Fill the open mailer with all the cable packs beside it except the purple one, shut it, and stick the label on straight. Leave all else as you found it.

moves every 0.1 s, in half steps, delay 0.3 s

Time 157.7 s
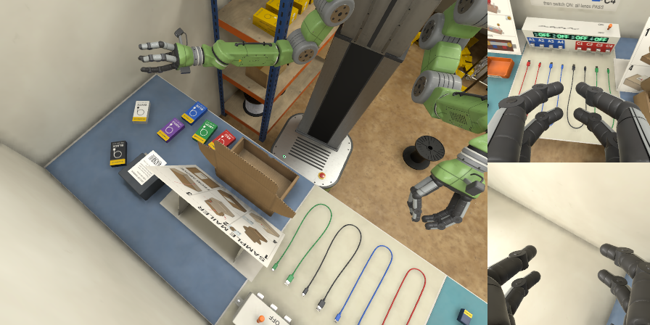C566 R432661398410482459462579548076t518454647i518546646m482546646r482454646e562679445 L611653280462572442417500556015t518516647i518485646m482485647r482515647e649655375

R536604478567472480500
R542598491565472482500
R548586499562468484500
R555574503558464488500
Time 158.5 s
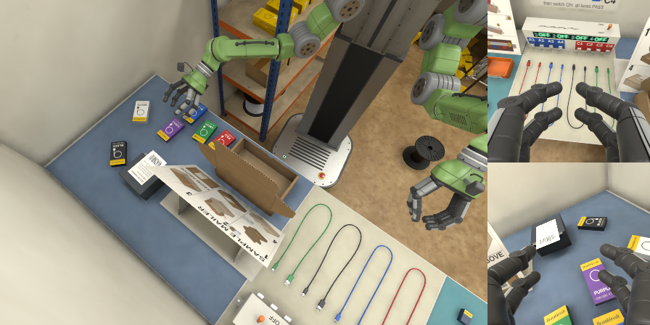C566 R451701387442552438439523576076t518454647i518546646m482546646r482454646e562673445 L611653280462572442417500556015t518516647i518484646m482484647r482516647e648655375

R567518509533448499500
R564512511530448501500
R547506510521460500500
R522500505
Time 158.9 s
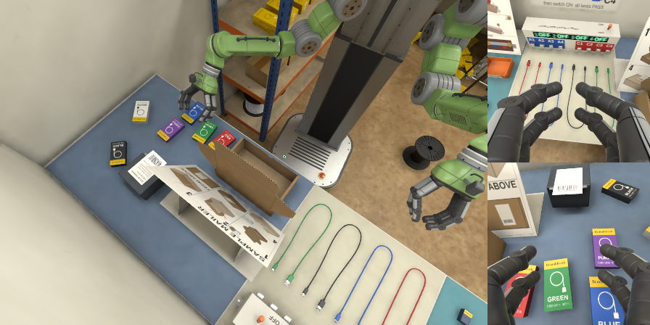C566 R466709389465571439416505554076t518454647i518546646m482546646r482454646e563672445 L611653280461572442417500556015t518516647i518484646m482484647r482516647e648655374

hold
hold
hold
hold
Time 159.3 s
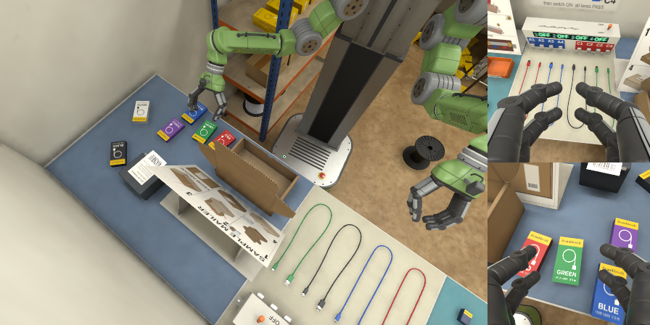C566 R472710391475577441408500539076t518454647i518546646m482546646r482454646e563671445 L611653280461572442417500556015t518516647i518484646m482484647r482516647e648655374

hold
R503496500 L503498503
hold
L503498503
hold
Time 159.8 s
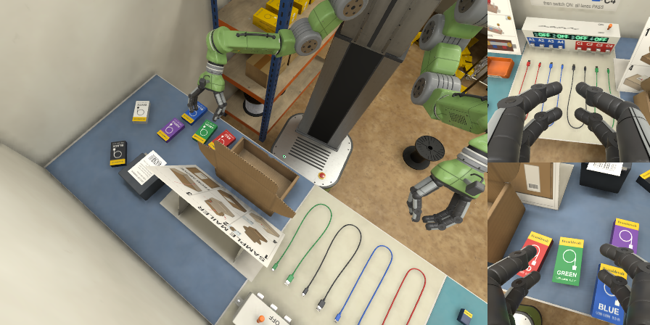C566 R472710391475577441408500539076t518454647i518546646m482546646r482454646e562671445 L611653280461572442417500556015t518516647i518484646m482484647r482516647e648655374

hold
R497514497500488500500
R492532491500476500500
R489548483500476500500
R489560478500482500500
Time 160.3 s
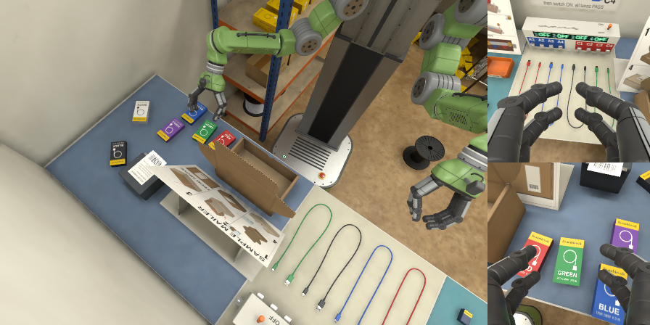C566 R472711390477577440407500536076t518454647i518546646m482546646r482454646e561671445 L611652280461572442417500556015t518516647i518484646m482484647r482516647e648655375

R494558477
R496550477498498501500
R499542483
R498534486
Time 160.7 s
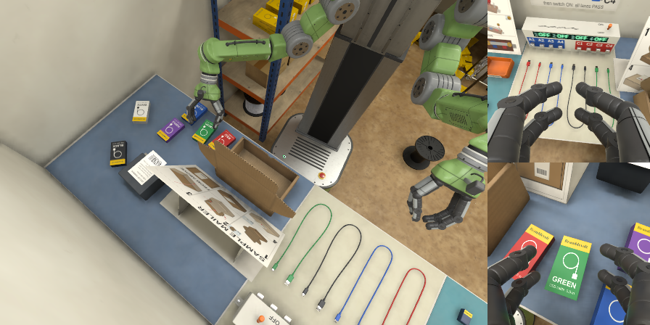C566 R470723385486577438403501523076t518454647i518546646m482546646r482454646e554673443 L611652280462572442417500556015t518516647i518484646m482484647r482516647e648655375

R499518493
R502504499
hold
R501498502
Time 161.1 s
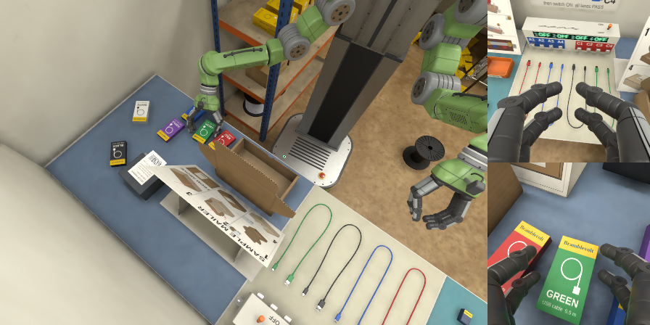C566 R469730382486576437403500523076t518454647i518546646m482546646r482454646e552674442 L611652280461572442417500556015t518516647i518484646m482484647r482516647e648655375

Rt500503500i500497500m500497500r500503500
Rt500508500i500491500m500491500r500509500
Rt500512500i500488500m500488500r500512500
Rt500512500i500488500m500488500r500512500
Rt500503500i500495500m500495500r500505500
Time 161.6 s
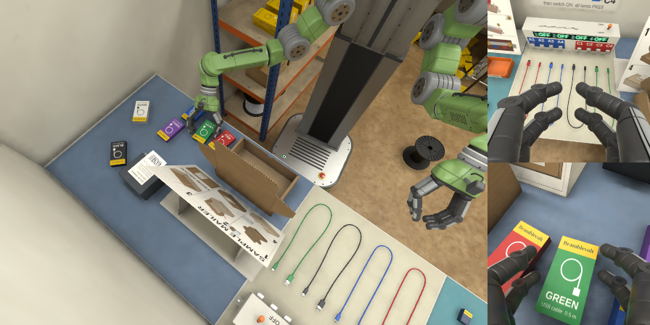C566 R469730382485576437403500523074t518455647i518545646m482545646r482455646e552674442 L611652280461572442417500556015t518516647i518484646m482484647r482516647e648655375

Rt500510498i500483497m500483497r500517497
Rt500519494i500471491m500469491r500531491
Rt500524492i500466487m500462486r500538486
R501496504t500496501i500509502m500496500r500503500
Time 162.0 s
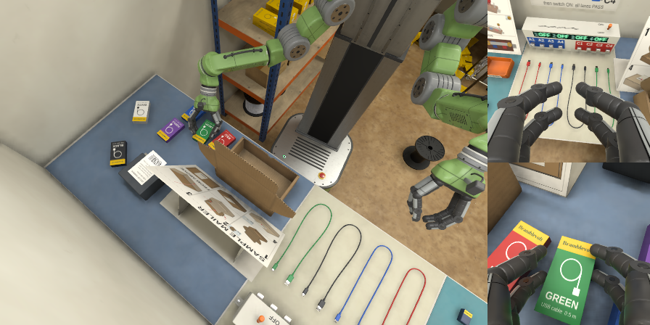C566 R469730382485576437403500523049t518466647i518532646m482536647r482465647e553674442 L611652280461572442417500556015t518516647i518484646m482484647r482516647e648655375

R505480519t500486505i500521507r500503501
R511460535m500495500
R514438538t500494502m500493500r500505501
R513424525r500507500
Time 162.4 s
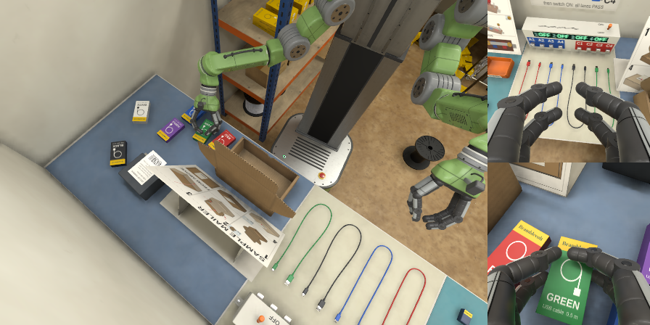C566 R470730382485576437403500523017t518480643i518513641m482535647r482466646e553674442 L611652280462572442417500556015t518516647i518484646m482484647r482516647e648655375

R520426480500502500500m500492499r500508499
R527436436502506499500m500491499r500509499
R533450409502506499500r500509498
R541462403500506500500m500490499r500510498
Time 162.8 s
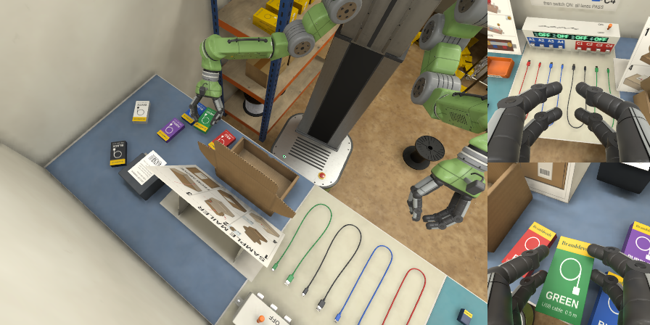C566 R472716388484576437403500524045t518469647i518531647m482535647r482465648e557672444 L611652280461572442417500556015t518516647i518484646m482484647r482516647e648655375

R553472408497508500500m500489498r500511498
R564478415497508500500m500488498r500511498
R574484420498508501500r500511498
R580490425498506501500m500487497r500512497
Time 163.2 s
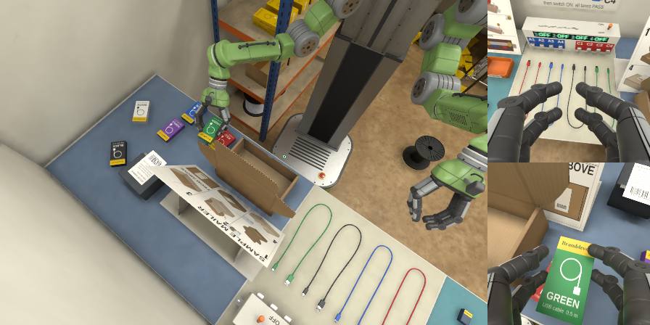C566 R482706366481577439404500530045t518469647i518531647m482535648r482466647e560669442 L611653280462572442417500556015t518516647i518484646m482484647r482516647e648655375

R583494428499506498500m500486497r500513497
R583496428499508498500m500485497
R583498428499508498500m500485497r500514497
R584498429497506500500m500484496
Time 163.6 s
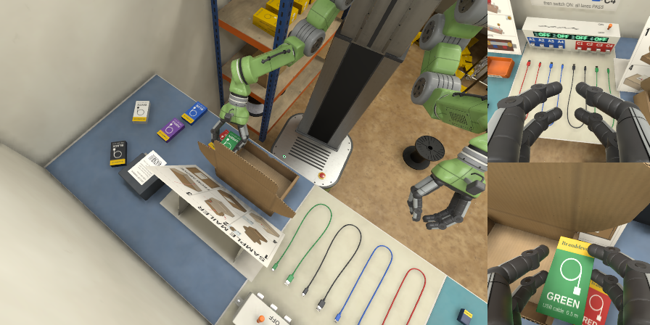C566 R498704349477577440406500535045t518469647i518531647m482535647r482466647e564669442 L611652280462572442417500556015t518516647i518484646m482484647r482516647e648655375

R584496429498506501500r500515497
R582496433500506500500m500483496
R569496445499504498500m500483496r500516497
R550496460499504498500r500517497
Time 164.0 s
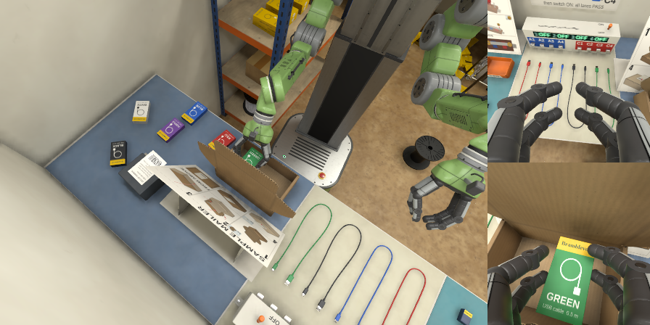C566 R514704335474577441408500540045t518469647i518531647m482534647r482466647e565669440 L611653280462572442417500556015t518516647i518484646m482484647r482516647e648655375

R526498481m500482496
R507498496r500518496
Rm500481495
R500498503r500519496
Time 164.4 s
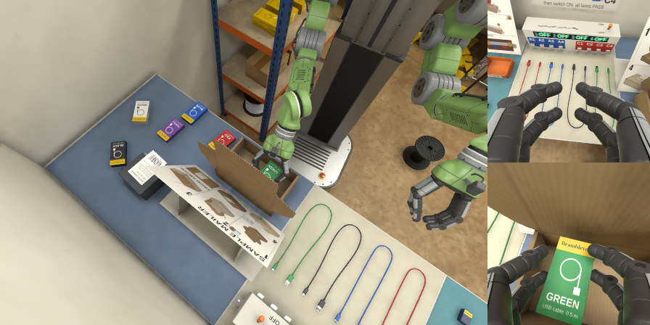C566 R527703323471577443410499544045t518469647i518531647m482534647r482466647e564668433 L611653280461572442417500556015t518516647i518484646m482484647r482516647e648655375

Rm500480495r500520496
Rm500480495
R500500503m500479495r500521496
Rr500521495
Rm500478495r500522495
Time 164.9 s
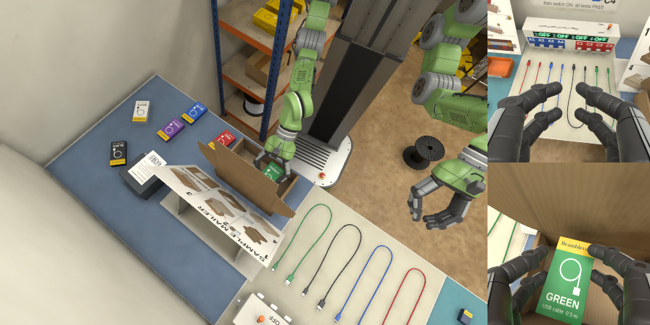C566 R527703324472577442410500544045t518469647i518531647m482534647r482466647e564668433 L611653280461572442417500556015t518516647i518484646m482484647r482516647e648655375

hold
Rm500477494r500523495
hold
R497516500500496500500r500524494
R490544498500492500500m500476494
R487566497500490500500r500525494
R493576498498492501500m500475494
R496574501498496501500m500475493r500526493
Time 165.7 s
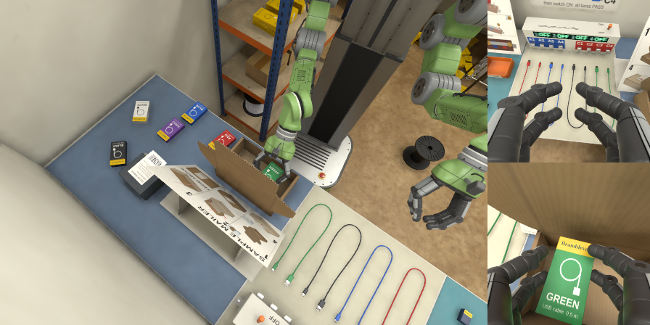C566 R527705323473577442410500543045t518469647i518531647m482534647r482466647e564668433 L611652280461572442417500556015t518516647i518484646m482484647r482516647e648655375

R500566503m500474493
R501550502r500526493
R501536502m500473493r500527493
R500522503
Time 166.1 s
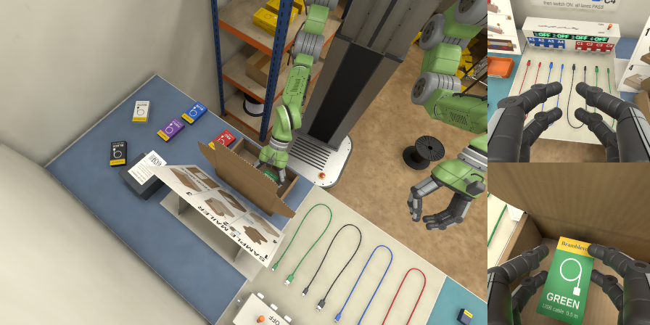C566 R525722322476577441407500538045t518469647i518531647m482534647r482466647e564672433 L611652280461572442417500556015t518516647i518484646m482484647r482516647e648655375

R501510504m500472493
Rm500472492r500528492
Rm500471492
hold
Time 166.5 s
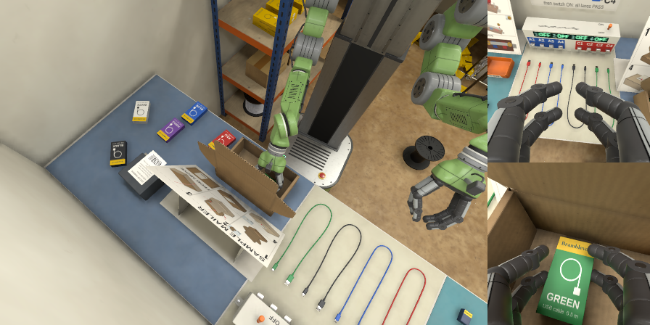C566 R525729322476577441407500538045t518469647i518531647m482534647r482467647e564673433 L611652280461572442417500556015t518516647i518484646m482484647r482516647e649655375

Rt500494500i500506500m500476493r500523494
Rt500488500i500512500m500483495r500516496
Rt500484500i500517500m500490497r500509498
Rt500486500i500515500m500495498r500504499
Rm500497499r500502499
